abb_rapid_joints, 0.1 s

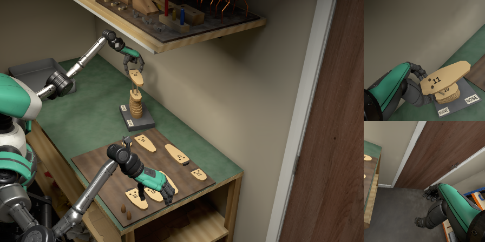R joints 81 69 -40 106 -114 95 -142, 524 -362 278, 1 0 -100, 98 -21 1, 61, tips 15 9 124, 21 85 126, 4 85 125, -12 86 122, -28 88 109. L joints 89 50 -22 47 52 -88 -13, 615 548 271, 3 -9 -100, -100 -9 -2, 45, tips 15 -14 124, 24 -76 125, 6 -73 125, -10 -43 56, -22 -42 50. Torso joints 227. Base. Camera 316 -1337 1248, 24 80 -56, 96 -26 3
T_ROB_R: MoveAbsJ [80.8,68.8,-40.1,105.6,-113.7,95.4,-142.0], vmax, fine, tool0;
T_ROB_R: g_MoveTo 61.4;
T_ROB_R: Set_thumb [15.1,8.5,124.4];
T_ROB_R: Set_index [20.9,84.7,125.8];
T_ROB_R: Set_middle [4.1,85.1,125.4];
T_ROB_R: Set_ring [-12.4,86.3,121.7];
T_ROB_R: Set_little [-27.5,87.9,109.1];
T_ROB_L: MoveAbsJ [88.8,49.8,-22.2,47.1,52.0,-88.4,-12.7], vmax, fine, tool0;
T_ROB_L: g_MoveTo 45.2;
T_ROB_L: Set_thumb [15.5,-14.2,124.4];
T_ROB_L: Set_index [24.2,-75.6,125.2];
T_ROB_L: Set_middle [6.2,-73.3,125.2];
T_ROB_L: Set_ring [-10.1,-43.2,55.7];
T_ROB_L: Set_little [-21.9,-41.8,50.5];
Set_torso [226.6];
Set_base [0.0,0.0,0.0];

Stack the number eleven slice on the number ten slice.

T_ROB_R: g_MoveTo 62.1;
T_ROB_R: Set_thumb [14.7,7.8,124.2];
T_ROB_R: Set_index [20.9,84.9,125.8];
T_ROB_R: Set_middle [4.1,85.3,125.4];
T_ROB_R: Set_ring [-12.4,86.1,121.7];
T_ROB_R: Set_little [-27.6,88.2,109.4];
T_ROB_L: MoveAbsJ [88.0,50.0,-22.0,47.7,52.3,-88.3,-12.5], vmax, fine, tool0;
T_ROB_L: g_MoveTo 30.7;
T_ROB_L: Set_thumb [17.6,-36.2,120.3];
T_ROB_L: Set_index [22.8,-63.8,123.1];
T_ROB_L: Set_middle [6.6,-63.4,122.9];
T_ROB_L: Set_ring [-10.3,-43.5,55.5];
T_ROB_L: Set_little [-21.5,-41.8,50.4];
